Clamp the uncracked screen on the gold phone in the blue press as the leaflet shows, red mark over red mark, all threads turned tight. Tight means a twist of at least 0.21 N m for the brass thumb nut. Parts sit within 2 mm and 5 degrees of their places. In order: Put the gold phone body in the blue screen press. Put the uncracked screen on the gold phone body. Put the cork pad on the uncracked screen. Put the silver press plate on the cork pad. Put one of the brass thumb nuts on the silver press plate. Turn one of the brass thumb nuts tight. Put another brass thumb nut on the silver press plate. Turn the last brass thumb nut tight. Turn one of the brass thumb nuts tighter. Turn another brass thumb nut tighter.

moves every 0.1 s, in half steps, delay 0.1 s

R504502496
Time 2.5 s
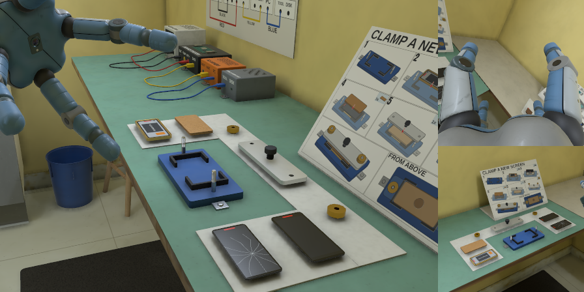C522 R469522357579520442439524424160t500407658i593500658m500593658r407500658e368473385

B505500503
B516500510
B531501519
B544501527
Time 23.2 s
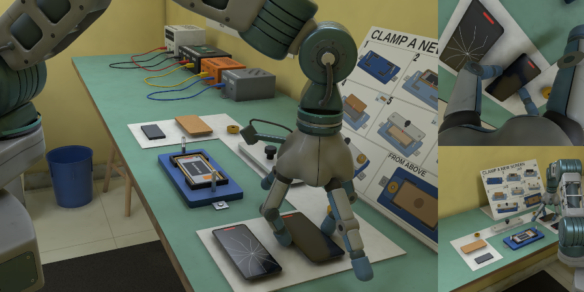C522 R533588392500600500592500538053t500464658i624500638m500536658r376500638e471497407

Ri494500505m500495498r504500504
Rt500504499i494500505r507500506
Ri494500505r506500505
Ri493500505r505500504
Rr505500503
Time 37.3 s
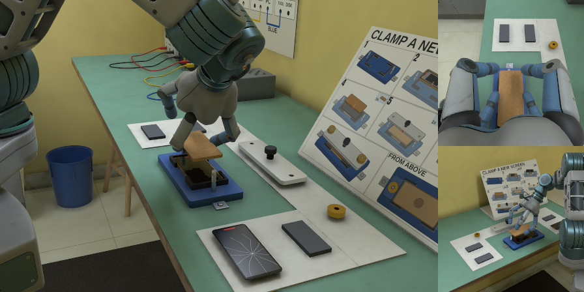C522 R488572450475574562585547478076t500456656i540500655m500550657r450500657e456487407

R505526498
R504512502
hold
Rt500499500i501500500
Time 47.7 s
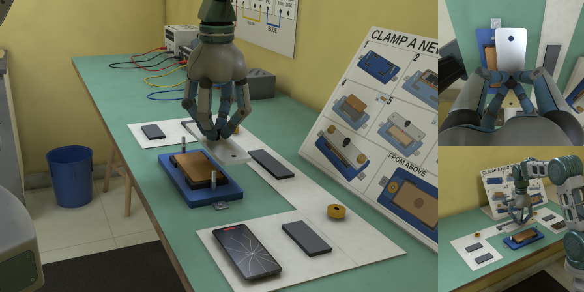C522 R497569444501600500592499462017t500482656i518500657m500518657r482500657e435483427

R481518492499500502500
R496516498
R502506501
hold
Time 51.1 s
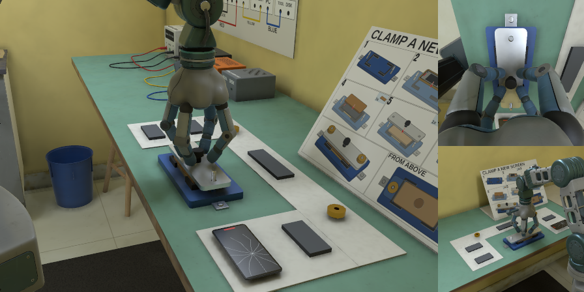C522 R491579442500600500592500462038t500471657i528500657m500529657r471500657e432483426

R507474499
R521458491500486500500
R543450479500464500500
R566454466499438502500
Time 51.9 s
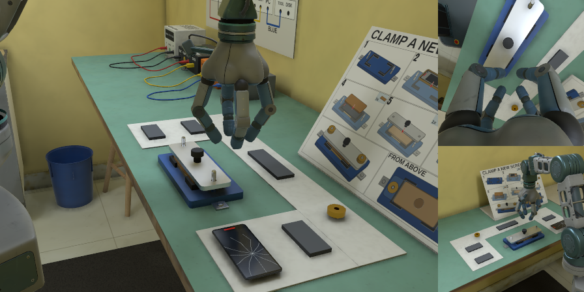C522 R508567432500600500596500526038t500471657i528500657m500529657r471500657e442483423

R580516457500404500500e547514476
R582522458500402500500
R580526457500402500500
R580528457501404498500
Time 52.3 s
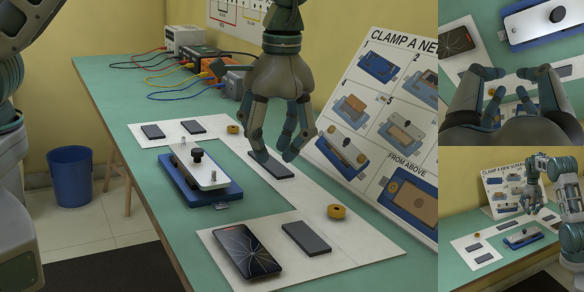C522 R525570422499600500556501583038t500471657i528500657m500529657r471500657e456490421

R581532455501404498500
R578536456501408498500
R574538461499416497500
R562536469499438497500
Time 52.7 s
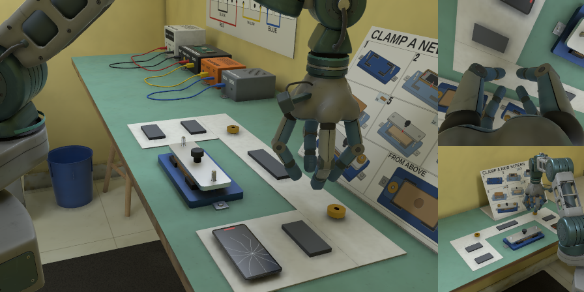C522 R540576413499600500493500600038t500471657i528500657m500529657r471500657e472496416

R543532479501466498500
R527524487500486500500
hold
hold
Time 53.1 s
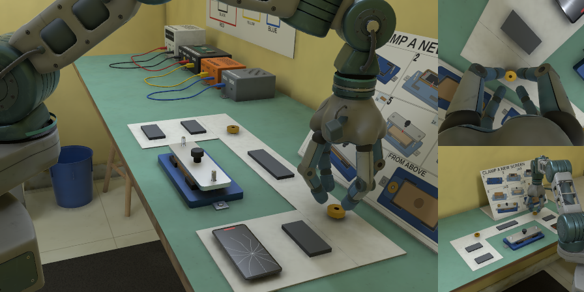C522 R548581409499600500470500595038t500471657i528500657m500529657r471500657e481501413

hold
hold
R504504502
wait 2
R504512500
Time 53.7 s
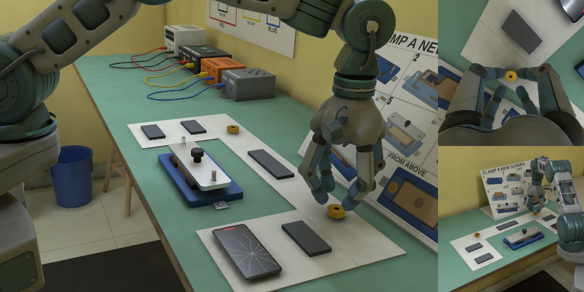C522 R548581409500600500470500595038t500471657i528500657m500529657r471500657e481501413

R504520500
R504526502
R504526502
R504524502e482494491
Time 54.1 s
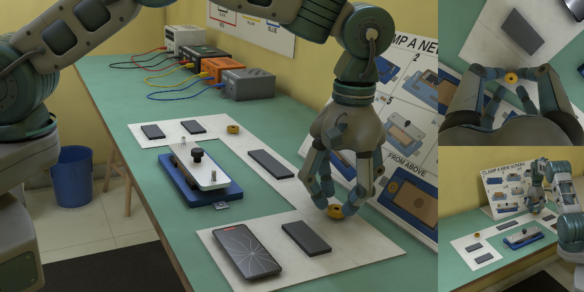C522 R548584409500600500470500595038t500471657i528500657m500529657r471500657e482502413

R506518500e478494491
R504512502
hold
R504506502
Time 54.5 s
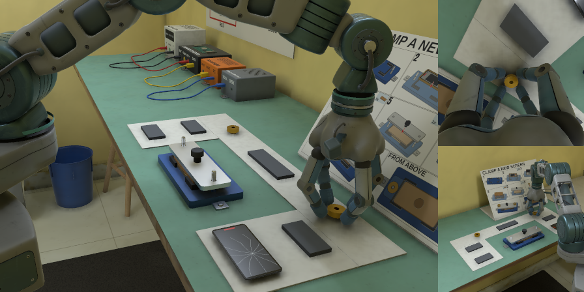C522 R548588409500600500470500595038t500471657i528500657m500529657r471500657e482504413

hold
hold
hold
Rt500505500i496500500m500495500r505500500
hold
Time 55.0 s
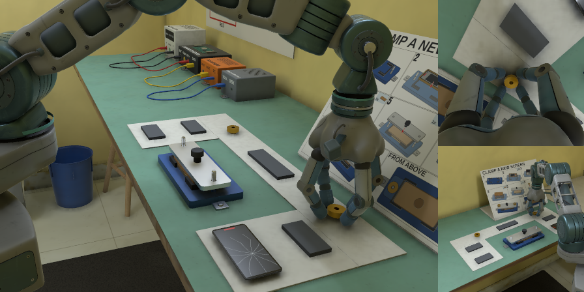C522 R548588409500600500470500595038t500472658i528500657m500529657r471500657e482504413

Rt500505500i496500500m500495500
Rt500505500i495500500m500495500r505500500
Rt500505500m500495500r505500500
Rt500503500i495500500m500499500r505500500
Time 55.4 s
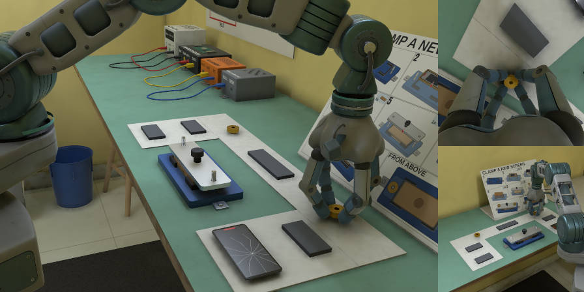C522 R548588409500600500470500595026t500478658i523500657m500523658r477500657e482504413

Rt500502499i497500499m500496499r503500499
Rt500506497i492500496m500491496r508500496
Rt500509495i487500493m500485493r513500493
Rt500509495i487500493r514500493
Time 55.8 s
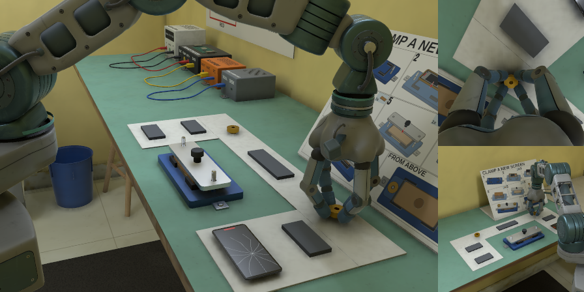C522 R548588409500600500470500595024t500479658i521500657m500522658r479500658e482504413

hold
Ri488500494m500486493r513500494
Rt500508497
hold
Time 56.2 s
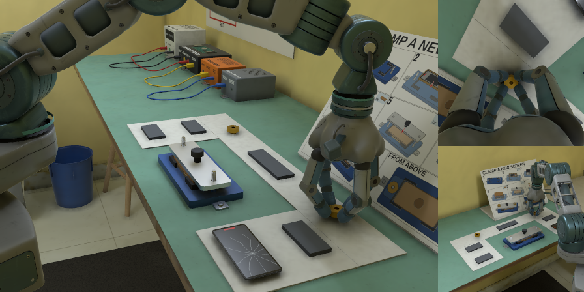C522 R548588409500600500470500595023t500480657i521500657m500522657r479500657e482504413

hold
hold
R494490504501496498500
R479476509501492498500
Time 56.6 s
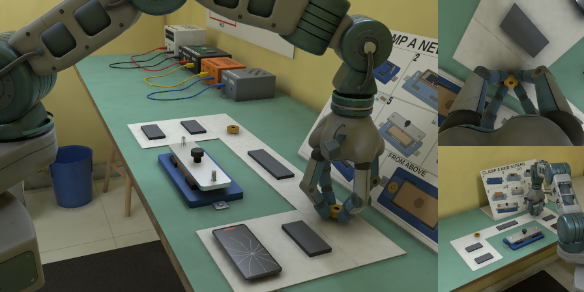C522 R548588409500600500470500595023t500480657i521500657m500521657r479500657e482504413

R462468513500482500500
R452470517499470502500
R445474518499464502500
R440476519499460502500
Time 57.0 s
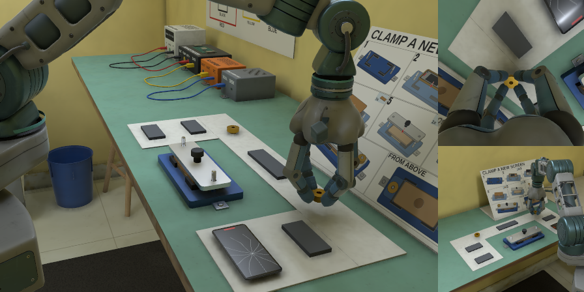C522 R539581411500600500455500589023t500480657i521500657m500521657r479500657e474498415

R440478521499458502500
R440482521500458500500
R440484519500458500500
R440484519499460502500
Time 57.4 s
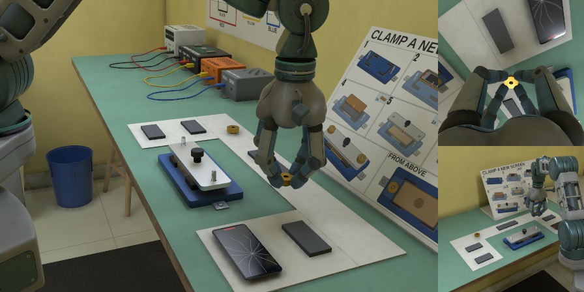C522 R526577415501600500430500572023t500480657i521500657m500521657r479500657e462491417

R442486520499460502500
R440488521499458502500
R438490520499458502500
R440492519499460502500
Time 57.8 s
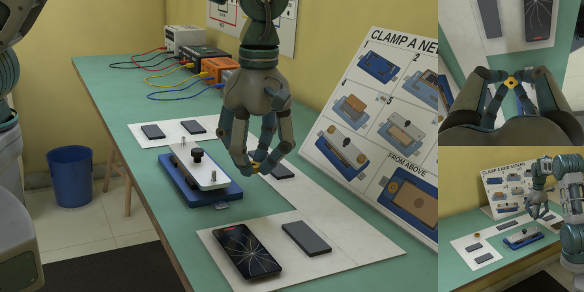C522 R513573419501600500412500548023t500480657i521500657m500521657r479500657e450485418

R445494518499464502500
R449498518499468502500
R462508513499480502500
R477516508500490500500
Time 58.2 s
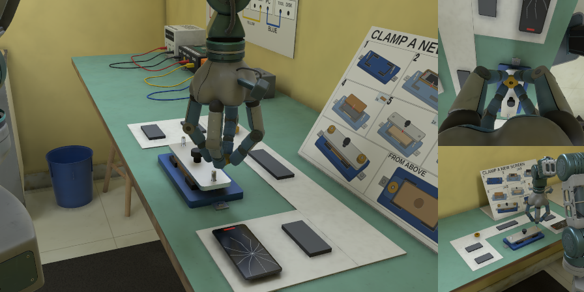C522 R501572422500600500403500524023t500480657i521500657m500521657r479500657e438481419

R491514505
R498508504499500502500
hold
R504502502
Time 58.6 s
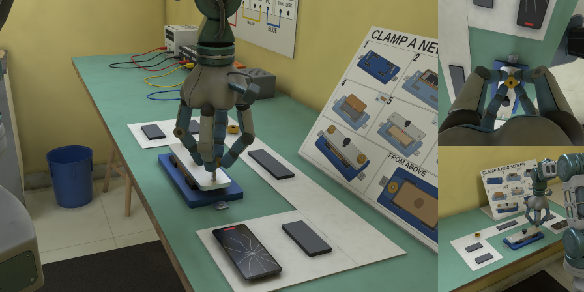C522 R498574423500600500402500522023t500480657i521500657m500521657r479500657e436481420

hold
hold
hold
R504504500500492500500e469494487
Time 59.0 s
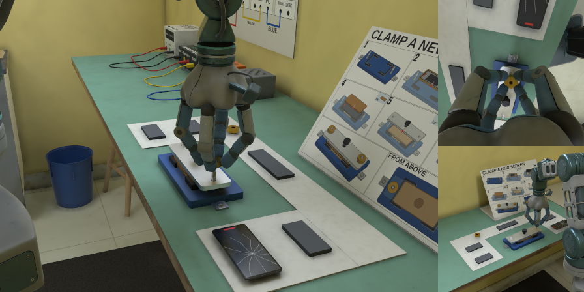C522 R498574423500600500403500522023t500480657i521500657m500521657r479500657e436481420

R504506500500484500500
R504510502
R503514503500494500500
R503516503
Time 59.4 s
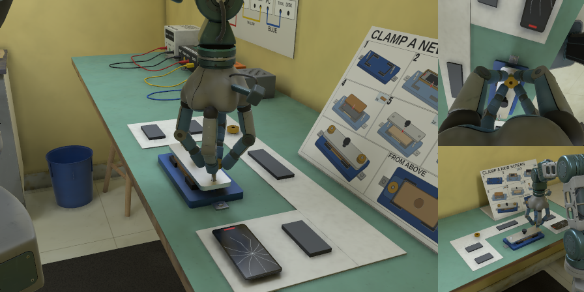C522 R498575423500600500401500515023t500480657i521500657m500521657r479500657e436482419

R502514501
R504510502
hold
hold
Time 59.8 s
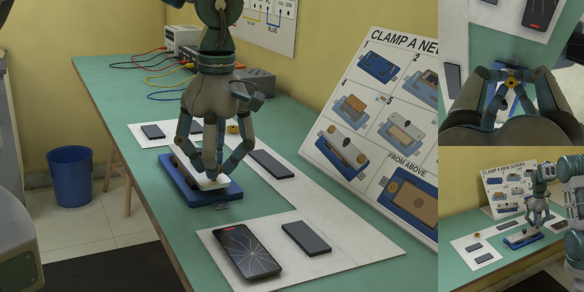C522 R498577423500600500401500514023t500480657i521500657m500521657r479500657e437482420

R504508502m500485493r514500493
R504514502
R504514502t500509496i487500494r515500492
R504510502500508500500
R504506502500550500500
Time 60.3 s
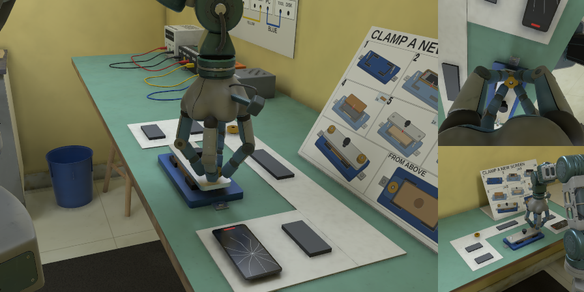C522 R498579423500600500401500514023t500480657i521500657m500521657r479500657e438483420

R504506502500596500500m500485492
R504506502500620500500
R504506502500624500500
R504506502500624500500
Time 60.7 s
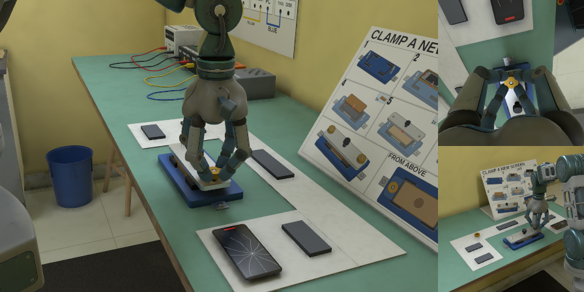C522 R498579423500600500424500565023t500480657i521500657m500521657r479500657e438482420

R504504502500624500500
R504504500500624500500e477494488
R504506500502624501500
R504506500502626501500
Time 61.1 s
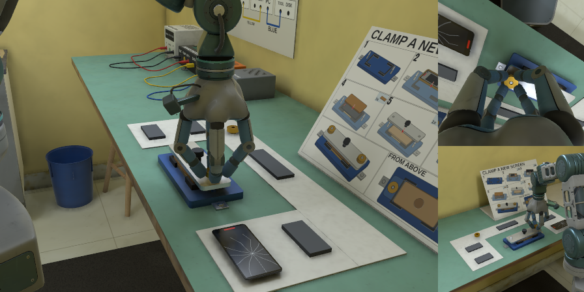C522 R498579423500600500503500600023t500480657i521500657m500521657r479500657e438482420

R504506502500626500500
R504504502500624500500
R504504500500624500500
R504506500502624501500
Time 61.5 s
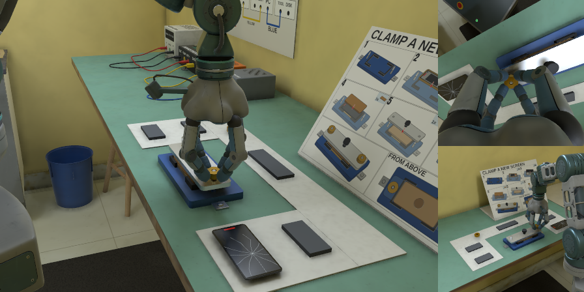C522 R498579423501600500580500560023t500480657i521500657m500521657r479500657e438482420

R504506500502624501500
R504504500500624500500e477494488
R504504500500626500500
R504504500500626500500
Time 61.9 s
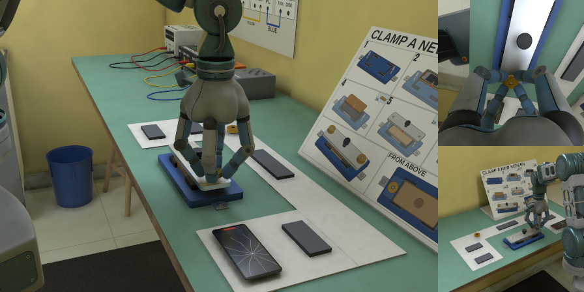C522 R498579423500600500597500475023t500480657i521500657m500521657r479500657e438482420

R504506500500624500500
R504506500500624500500
R504504500500624500500
R504504500500624500500
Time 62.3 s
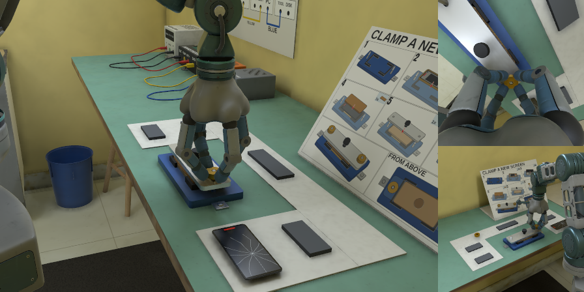C522 R498579423500600500541500409023t500480657i521500657m500521657r479500657e438481420

R504506500500624500500
R503506499500626500500e470492488
R503504499500626500500
R504504502500624500500
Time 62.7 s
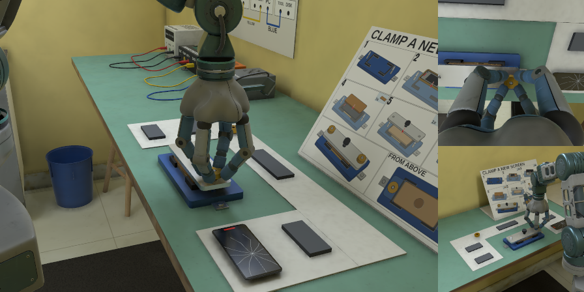C522 R498579423500600500454500411023t500480657i521500657m500521657r479500657e439481420

R504506500500616500500
R502504501500574500500
R502504501500530500500
hold
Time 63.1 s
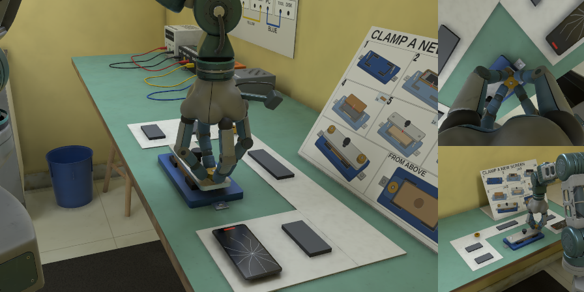C522 R498579423501600500406501467023t500480657i521500657m500521657r479500657e438481420

hold
R504506502499498502500t500507497i490500495m500489495r511500495
Rt500502499i497500499m500496499r504500499
R504504502500498500500t500499500i501500500m500501500r499500500
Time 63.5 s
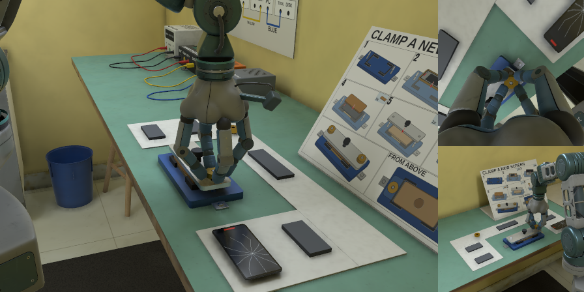C522 R498579423501600500405501469023t500480657i521500657m500521657r479500657e439481420

R502506501500488500500t500497500i503500500m500503500r497500500
R502506501500448500500t500497500i503500500m500503500r497500500
R504504502500404500500
R504502502500382500500t500499500i501500500m500501500
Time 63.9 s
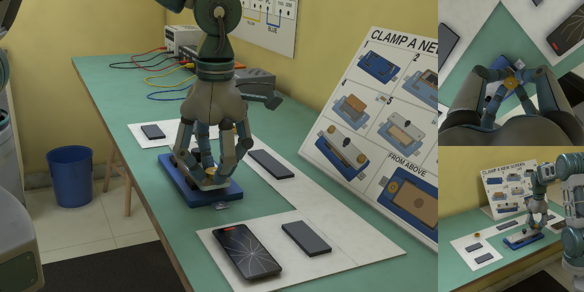C522 R498580423500600500411500455029t500476657i524500657m500524657r476500657e439481420

R504502502500376500500t500499500e475496488
R504504502498376499500t500498500i501500500r499500500
R502502501498376499500m500501500
R504502502500376500500r499500500
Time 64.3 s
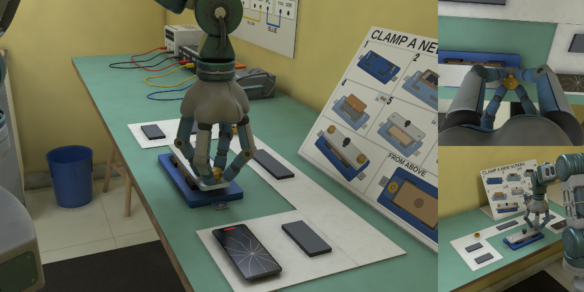C522 R498579423500600500477500403031t500475657i525500657m500525657r475500657e438482420

R504504502499376502500i501500500
R504504502500376500500r499500500
R504502502500376500500
R504502502500376500500
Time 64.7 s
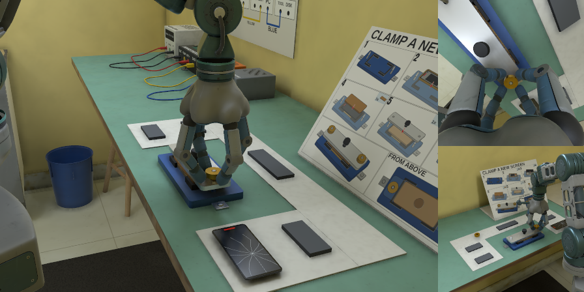C522 R498580423500600500562500421033t500474657i526500657m500526657r474500657e439481420

R502502501498376499500e474494489
R503502503498376499500
R502502501498378499500
R504504502499378502500
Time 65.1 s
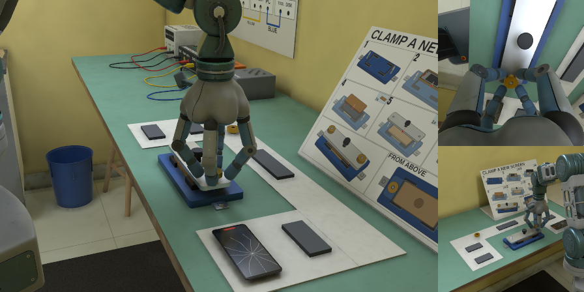C522 R498579423501600500600499499033t500474657i526500657m500526657r474500657e438482420

R504504502499376502500
R504502502500376500500e477494488
R504502502498376499500
R502504501498376499500
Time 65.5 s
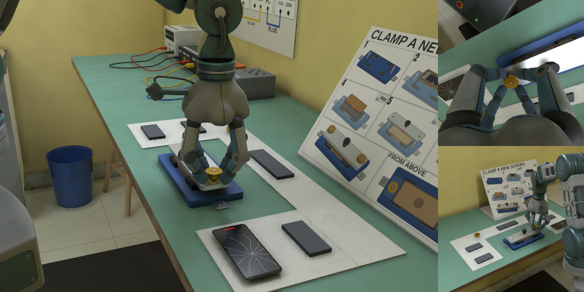C522 R498579423500600501564499577033t500474657i526500657m500526657r474500657e438482420

R503504503500376500500
R504504502500376500500
R504502502498376499500
R504502502498376499500e474496489
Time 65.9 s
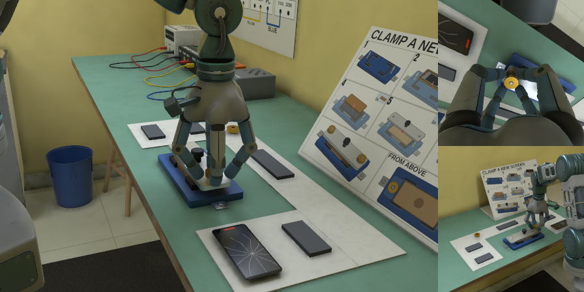C522 R498580423500600501480499598033t500474657i526500657m500526657r474500657e438482420

R504502502500378500500
R502502501500378500500
R502504501498384499500
R503504503498424499500
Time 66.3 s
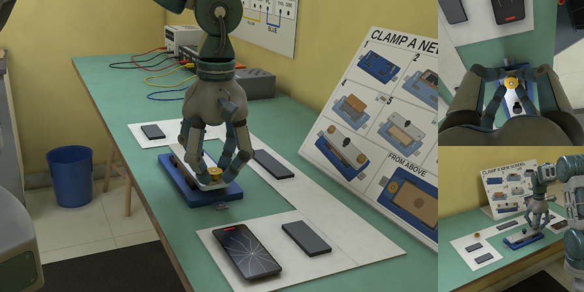C522 R498579423500600501411500546033t500474657i526500657m500526657r474500657e438483419

hold
hold
hold
Rt500505500i496500500m500496500r504500500
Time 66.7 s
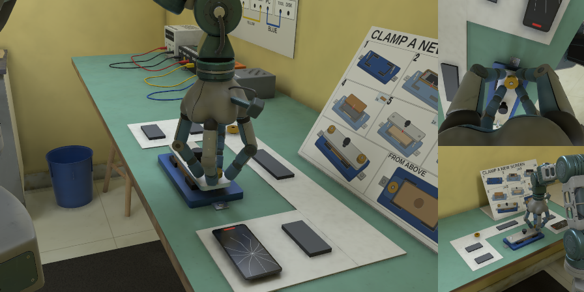C522 R498579423501600500401501514033t500474657i526500657m500526657r474500657e438483420

hold
R502502501500502500500t500505500m500496500r504500500
R502502501500512500500t500499500i499500500m500501500r505500500
R502504501499552502500t500502499i497500499m500496499r504500499
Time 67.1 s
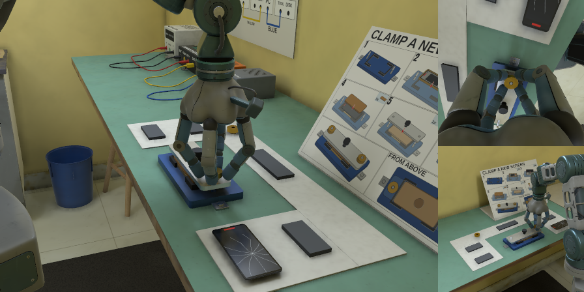C522 R498579423501600500401501516027t500477658i523500657m500524658r476500658e438483420

R504504502501596503500t500507497i491500496m500490496r509500496
R504504500500620500500t500511495i486500494m500485493r513500493
R504502502500624500500i487500494m500486493r514500493
R504502502500624500500e470492488
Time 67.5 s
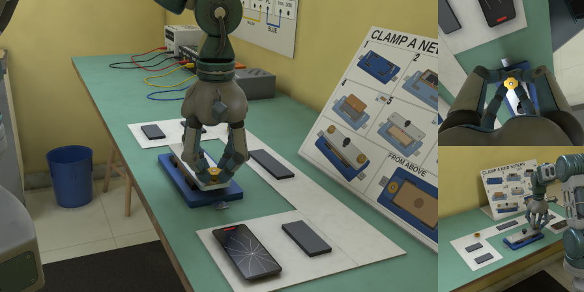C522 R498580423500600500433500574023t500479657i521500656m500521657r479500657e438482420

R504502502500624500500
R504502502500624500500
R504502502502624501500
R504502502500624500500
